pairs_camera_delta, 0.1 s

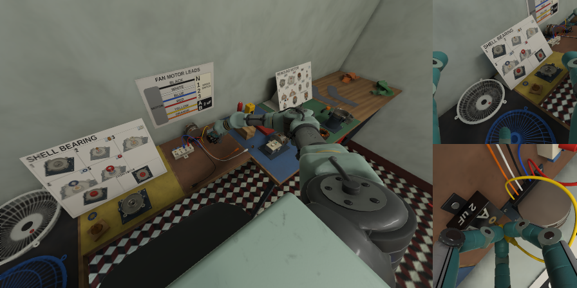R -36 -70 890, -62 21 76, -56 -79 -24, 4, tips 0 -10 141, 11 0 143, -10 1 143. L -569 303 129, 2 -54 84, 98 -16 -13, 142, tips 0 82 147, 71 -41 147, -71 -41 147. Base. Head -33 48. Camera 676, 0 -67 -74

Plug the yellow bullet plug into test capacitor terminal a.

R: position x=+1 y=+3 z=+0 rotation rx=+2.5 ry=-1.7 rz=-1.2 grip=-4 thumb thumb_x=+0 thumb_y=+0 thumb_z=+0 index index_x=-12 index_y=-2 index_z=-6 middle middle_x=+11 middle_y=-2 middle_z=-6 | L: position x=+0 y=+0 z=+0 rotation rx=+0.0 ry=+0.0 rz=+0.0 | base forward=+0 left=+0 turn_left=+0.0 | head pan=+0.1 tilt=+0.0
